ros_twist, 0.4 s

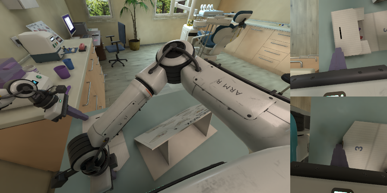R 238 83 863, -8 0 -100, 99 7 -8, 0. L 521 190 922, 6 -37 -93, -99 -12 -1, 0. Base. Camera 146 -25 1368, 68 -22 -70, -31 -95 0

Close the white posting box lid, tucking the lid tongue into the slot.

right_twist: {linear: {x: 0.009, y: -0.005, z: 0.072}, angular: {x: 0.34, y: 0.03, z: 0.01}}
right_gripper: {position: 0.000}
left_twist: {linear: {x: 0.000, y: 0.000, z: 0.000}, angular: {x: 0.00, y: 0.00, z: 0.00}}
left_gripper: {position: 0.000}
cmd_vel: {linear: {x: 0.000, y: 0.000}, angular: {z: 0.000}}
